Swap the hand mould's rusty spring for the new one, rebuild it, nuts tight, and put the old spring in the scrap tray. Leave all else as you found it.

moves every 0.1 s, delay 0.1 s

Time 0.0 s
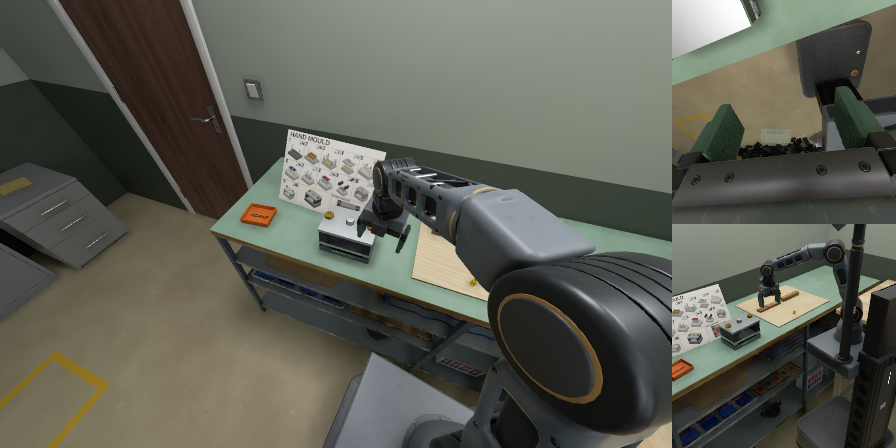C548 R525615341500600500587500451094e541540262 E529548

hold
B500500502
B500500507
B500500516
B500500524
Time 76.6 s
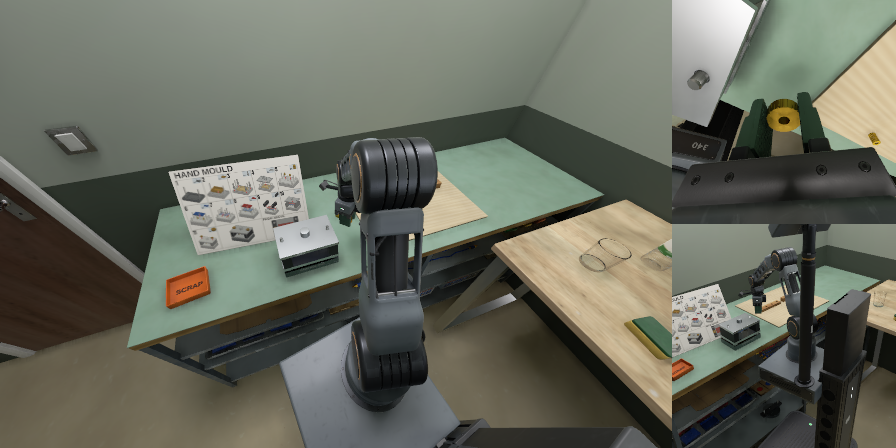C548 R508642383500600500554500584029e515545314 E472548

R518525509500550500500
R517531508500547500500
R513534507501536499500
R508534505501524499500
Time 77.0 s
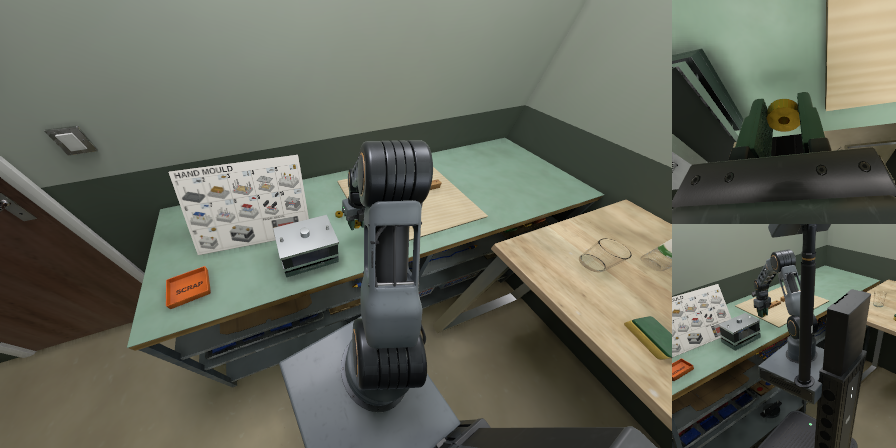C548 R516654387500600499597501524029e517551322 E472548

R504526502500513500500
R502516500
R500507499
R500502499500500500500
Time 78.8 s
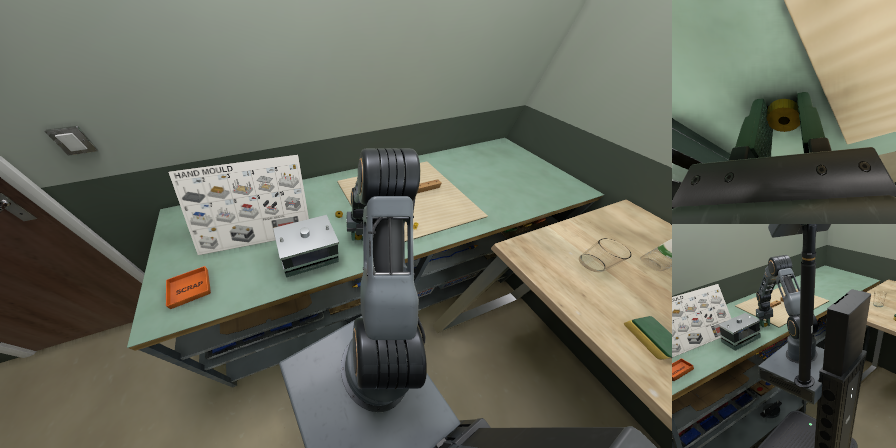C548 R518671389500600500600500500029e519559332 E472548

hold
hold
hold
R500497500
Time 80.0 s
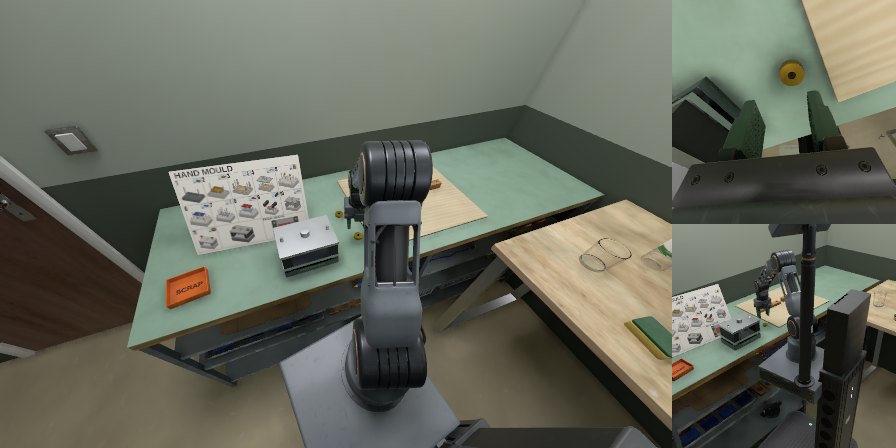C548 R515650387500600500600500502046e517549320 E472548

R470465487499494500500
R462471483499492500500
R456479481500491500500
R452486479500491500500
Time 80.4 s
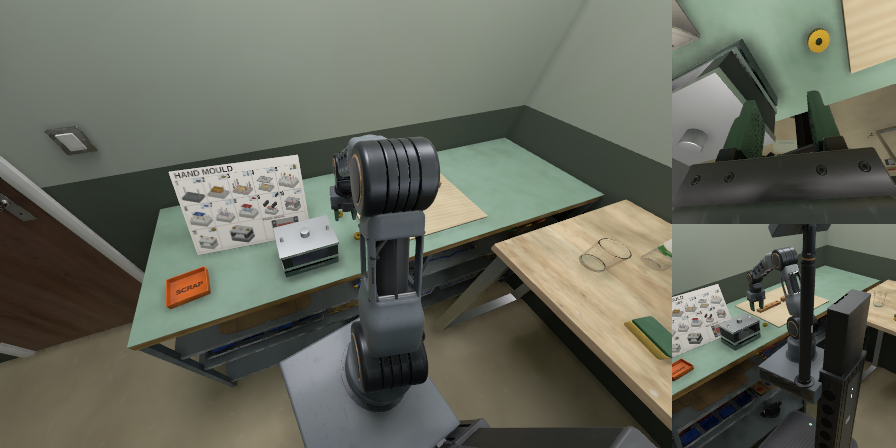C548 R502635382501600500599500512046e513543309 E472548

R451491479500490501500
R454496480499490501500
R458500482499491500500
R468504486500494500500
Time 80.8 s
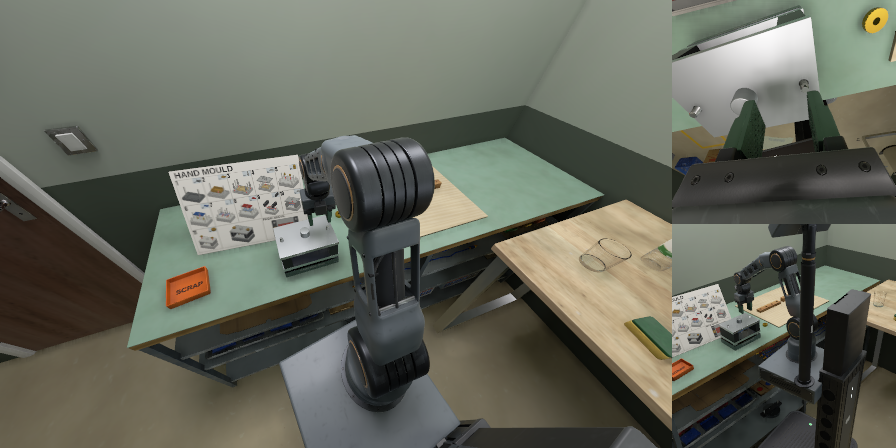C548 R481630372500600500596500526046e508541303 E472548

R482507492500497501500
R492507496
hold
R499501500500499500500
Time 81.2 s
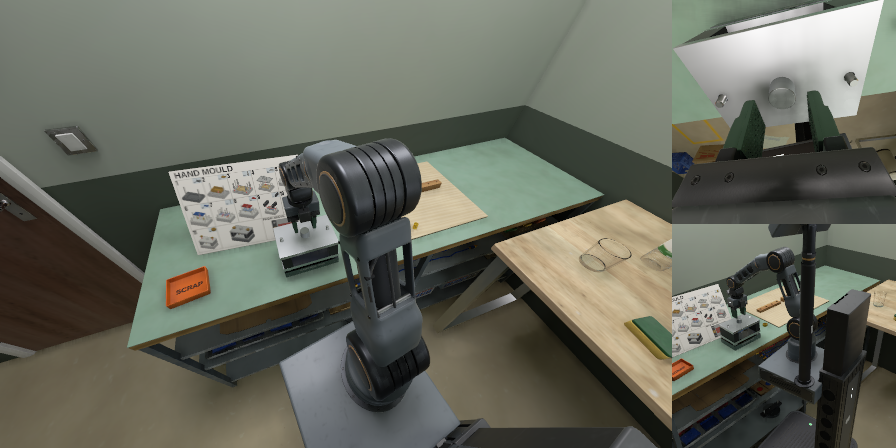C548 R471632368500600500595500532046e505541303 E472548

hold
hold
R500504501
R500509501
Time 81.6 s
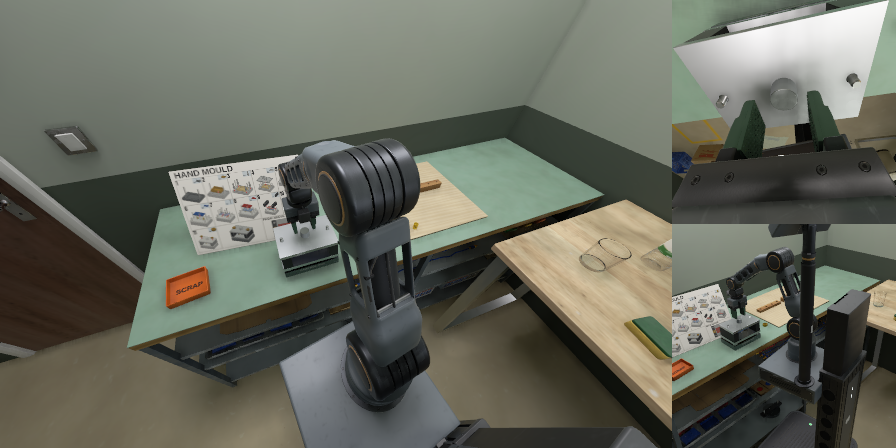C548 R471633368500600500594500533046e505541303 E472548

R500515500
R500518499
R500515500
R500510500
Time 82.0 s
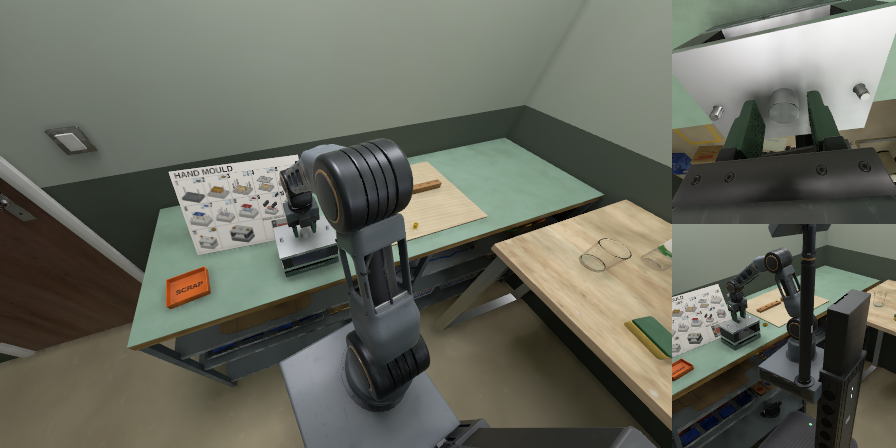C548 R471639368500600500594500533046e503543305 E472548

hold
R500501500
hold
R500500500500500500473
R500500500
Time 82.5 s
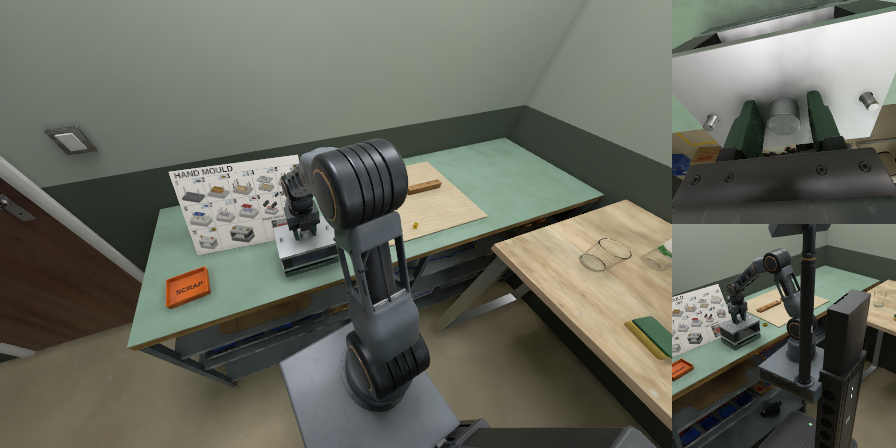C548 R471642368500600500594500533046e503543306 E472548

hold
hold
hold
hold
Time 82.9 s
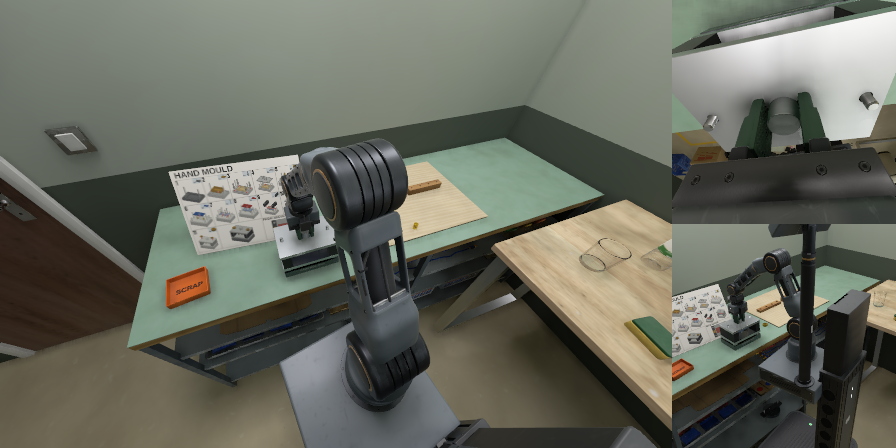C548 R471642368500600500594500533030e503543307 E472548

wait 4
R500494500
R500485500
R499470501
R498457500
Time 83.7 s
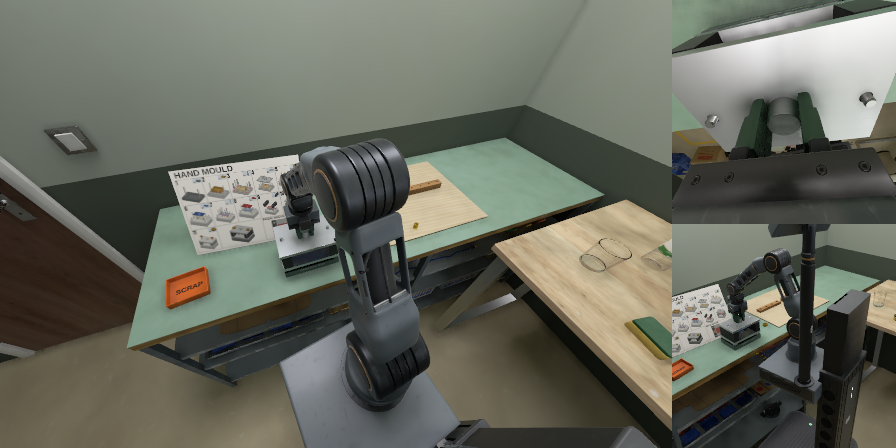C548 R471639368500600500594500533029e503543305 E472548

R493454498
R486456495
R476463492
R468470489
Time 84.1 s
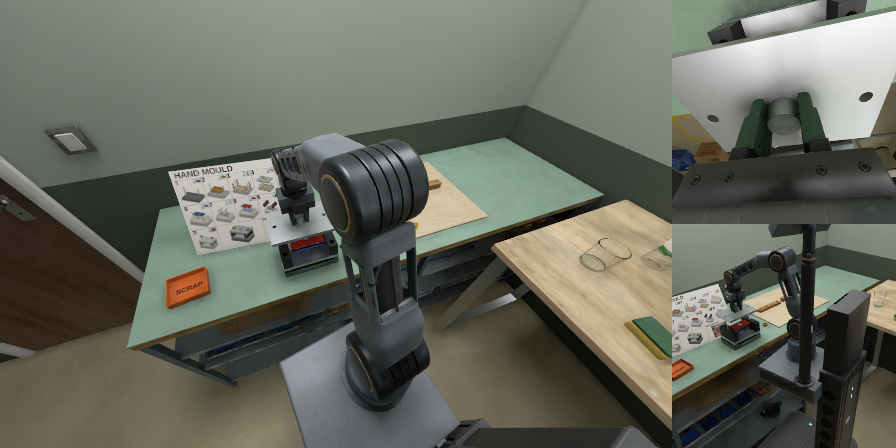C548 R468621367500600500594500533029e506540298 E472548

R460481486
R456491484
R455500484
R456507484
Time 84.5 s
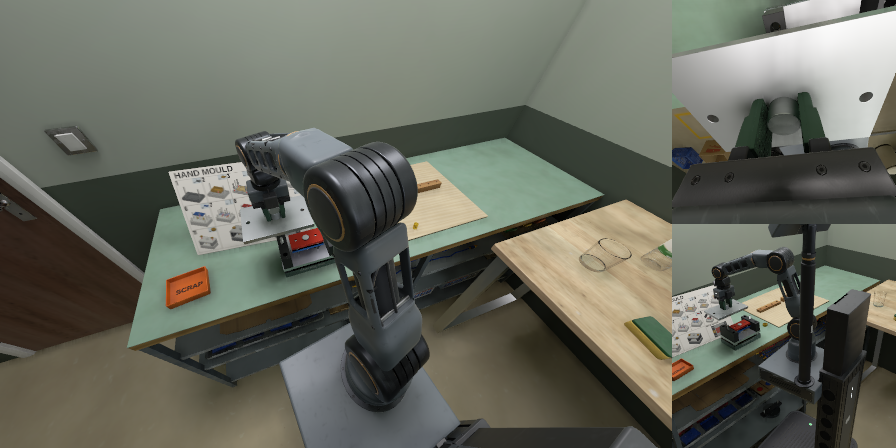C548 R451613361501600500595499533029e501540297 E472548

R458516485
R462524486
R469532488
R476536490
